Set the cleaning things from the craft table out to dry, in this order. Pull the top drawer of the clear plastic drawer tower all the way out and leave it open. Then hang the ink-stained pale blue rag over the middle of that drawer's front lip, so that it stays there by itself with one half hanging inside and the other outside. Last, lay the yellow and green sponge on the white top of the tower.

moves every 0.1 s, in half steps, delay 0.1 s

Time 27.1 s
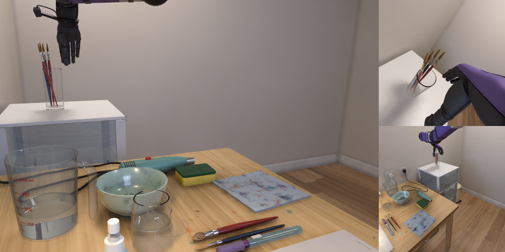C514 R393510517500600500460500592093t515490622i521603619m504605623r487605619l472601598e476455484

hold
R500494500
R500480500e500482500
R500466500e500466500
R498462499e500460500
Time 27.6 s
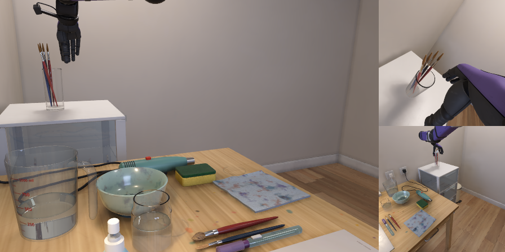C514 R393505517500600500460500591093t515490622i521603619m504605623r487605619l472601598e476451484

R500472500e500468500
R500486500e502484501
hold
hold
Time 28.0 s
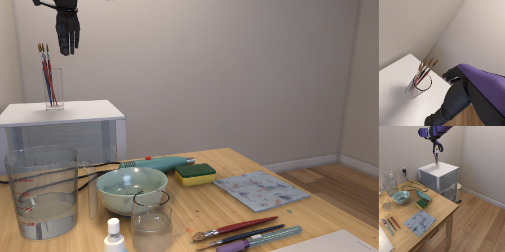C514 R393502517500600500460500591093t515490622i521603619m504605623r487605619l472601598e476447484

hold
hold
R509508519507488504500t500503500i500497501m500497500r500497500l500498501
R520516538514474510500t500505500i500496501m500495500r500495500l500497502
R531524547517470512500i500496501m500495500
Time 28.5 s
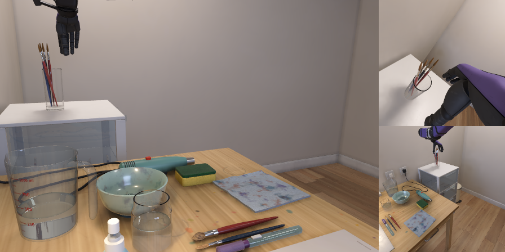C514 R394503520497600503454496589093t515492622i521602620m504604623r487604620l472600599e482458486

R530522547517470514500t500504500m500495500r500496500
R543528545517468514500t500504500m500495500r500496500l500497501
R561534540517468514500t500505500m500496500r500496500l500497502
R581540529517472514500t500503500i500497501l500498501
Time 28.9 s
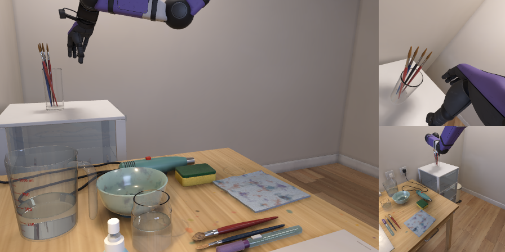C514 R402508530486598514436480574085t515497622i521599620m504597623r488598620l472597601e503480493

R594546521515474513500i500496501l500498501
R604550517514474510500
R604548517514476510500
R604548515513476512500
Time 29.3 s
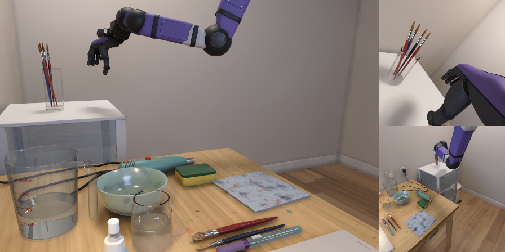C514 R422517535475594521425467557081t515500622i521595621m504596623r488596620l472594602e537495497

R604550515513474512500
R604550515514474510500
R601548512514474510500
R595546511511476512500
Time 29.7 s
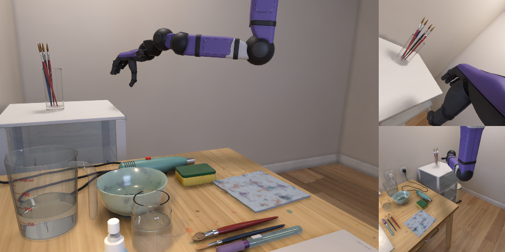C514 R443527539463590525419456538080t515500622i521595621m504596623r488596620l472594602e569497494

R589544511509478511500
R572536510508482509500
R558530508506486506500
R534518504505490504500
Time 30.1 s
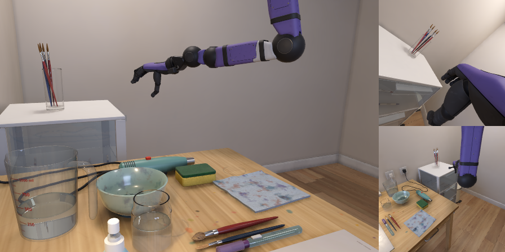C514 R461535541453585525418448523080t515500622i521595621m504596623r488596620l472594602e579494482

R515508500
hold
hold
R488514505493508510500t500501500i500497501m500498500r500499500l500502499
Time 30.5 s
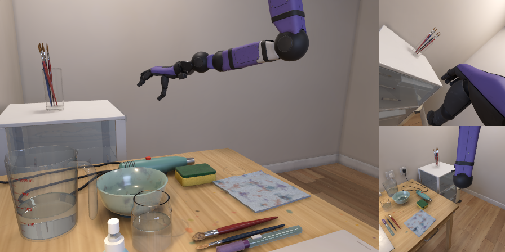C514 R464537541452584525417447519080t515500622i521595621m504596623r488596620l472594602e579494480

R479530508485516522500t500502500i500496501m500499500r500497500l500498501
R474538509484518526500t500507500i500494501m500498500
R475538507484518524500t500501500i500499500m500499500
R474538509484518524500t500501500i500501500m500498500r500499500
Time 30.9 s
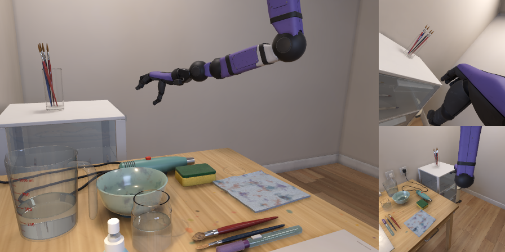C514 R459543543442578522429438533073t515504622i521590622m504594623r488593620l472593603e577495485

R477540507482518526500
R476538509484518526500
R474538509484518524500
R472538508484518524500
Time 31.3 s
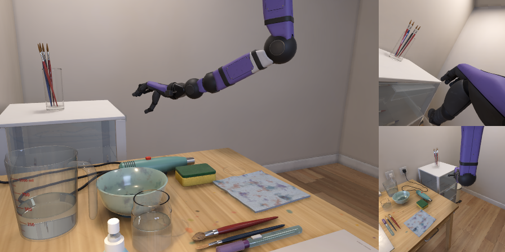C514 R453551545430569521448431550074t515503622i521592622m504593623r488593620l472592603e570497492

R473538506484518524500
R467534506485516521500
R461528505488512517500
R455518503492508512500
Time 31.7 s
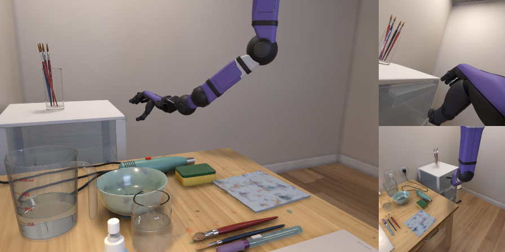C514 R446558546422558523467430564074t515503622i521592622m504593623r488593620l472592603e553498498

R455510503
R457506503
R464504501
R477502499
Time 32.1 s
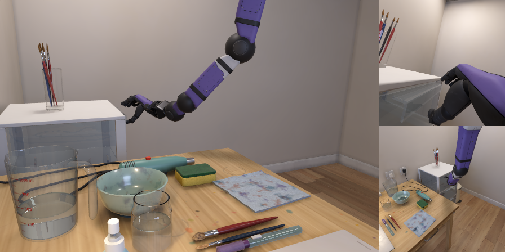C514 R437560547420556523471431566074t515503622i521592622m504593623r488593620l472592603e540496500

hold
hold
Rt500503500i500497501m500496500r500496500l501497501
Rt500504500i500496501m500495500l501496501
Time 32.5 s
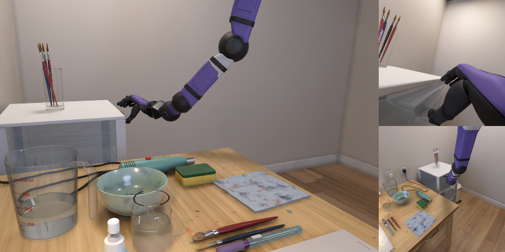C514 R435561546421556523471431566074t515503622i521592622m504592623r488593620l472592603e538496500

Rt500504500i500496501m500495500r500496500
Rt500503500i500495500m500495500r500496500
Rt500502500i500496500m500495500r500496500l500502500
Rt500502500i500497500m500495500r500496500
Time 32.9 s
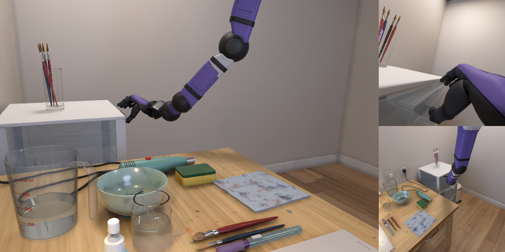C514 R435561546421556523471431566063t515508622i521585623m504586623r488587620l473588604e538496500

Rt500503500i500495500m500495500r500495500l500506498
Rt500503500i500495500m500495500r500495500
Rt500503500i500496500m500495500r500495500
Rt500503500i500496500m500495500r500495500
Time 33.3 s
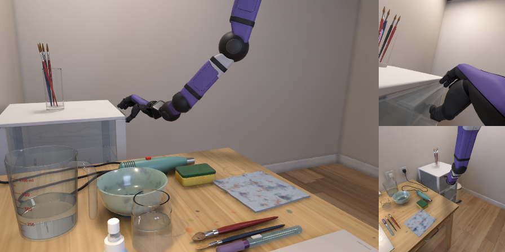C514 R435561546421556523471431566054t515511622i521580623m504580623r488581620l472594602e538496500

Rt500503500i500495500m500495500r500495500
Rt500503500i500495500m500495500r500495500
Rt500503500i500495500m500495500r500495500
Rt500503500i500494500m500495500r500494500
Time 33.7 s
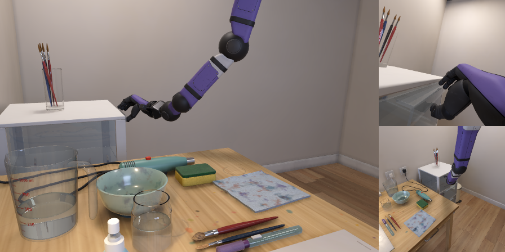C514 R435561546421556523471431566044t515514622i521575623m504573623r488575620l472595602e538496500

Rt500503500i500494500m500500499r500495500
Rt500503500i500494500r500494500
Rt500504500i500494500r500494500
Ri500499500m500501501r500494500
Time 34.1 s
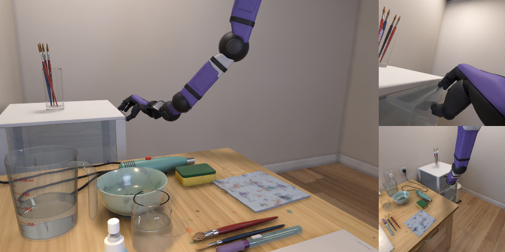C514 R435561546421556523471431566038t515517622i521568623m504573622r488568620l472595602e538496500

Rt501509498i500494499m500499500r500498500
Rt503528491i499483495m500493498l500499501
Rt505543481i499473491m500487496l500498501
hold
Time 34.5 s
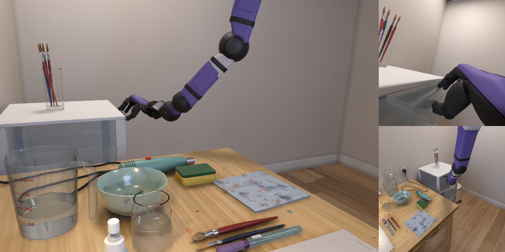C514 R435561547421556523471431566028t512524621i521566623m504569621r488565620l472594602e538496500

Rt507526487i498477492m500495498l500498501
Rt508531483i497472490m500493499r500497500l500498501
Rt509529485i498471490r500493500l500498501
Rt511532481i499469488m500494499l500498501
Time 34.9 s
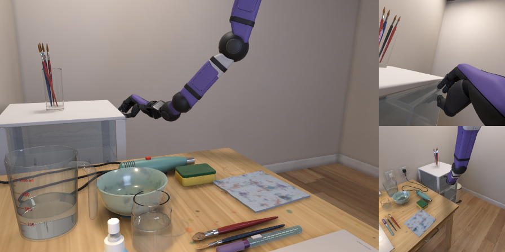C514 R435560547420556523471431566010t510536619i521564623m504558619r488563620l472592603e538496500

Rt509528484i498471489m500498500l500498501
R500500500t510534478i498468487m500498499l500497501
R513500504
R530502511t511536478i497466486m500495499r500495500
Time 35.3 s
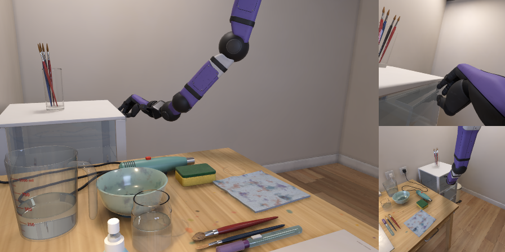C514 R435560547420556523471431566008t510536619i521563623m504554618r488558620l472588604e540496500

R554504523i498467486
R570504530t511538475i498466485m500496500
R586504533t511540473i496465484m501496499r500496500
R591504537
